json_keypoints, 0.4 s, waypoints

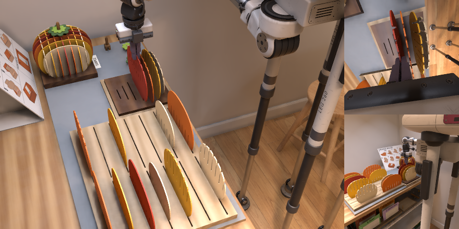R 627 -226 184, 0 0 -100, -100 -1 0, 2. Base. Camera 926 901 1016, -26 -68 -69, -94 35 1
{"arm": {"points": [626.3, -225.9, 304.4, 637.7, -226.0, 184.4, 615.5, -226.3, 184.3]}, "base": [0.0, 0.0, 0.000]}

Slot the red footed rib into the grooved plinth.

{"arm": {"points": [626.2, -226.0, 298.7, 636.8, -226.0, 178.8, 616.4, -226.2, 178.7]}}
